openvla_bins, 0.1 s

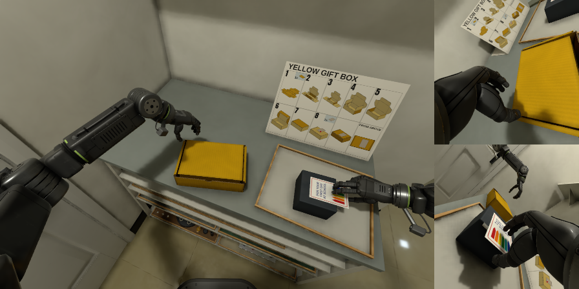R 392 157 608, -36 33 87, -85 -51 -15, 49, tips 12 10 105, 20 72 105, 5 71 105, -9 33 56, -18 33 50. L -100 -31 676, 0 62 78, -85 41 -33, 48, tips 13 -11 105, 18 -73 105, 3 -71 105, -11 -69 102, -23 -75 91. Base. Camera 1421, 0 -63 -78

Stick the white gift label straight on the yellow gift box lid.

127 128 128 128 128 128 125 128 129 128 128 128 128 128 128 128 128 128 128 128 128 128 128 128 128 128 128 128 81 128 126 128 128 130 128 128 131 128 128 131 128 128 131 128 128 128 128
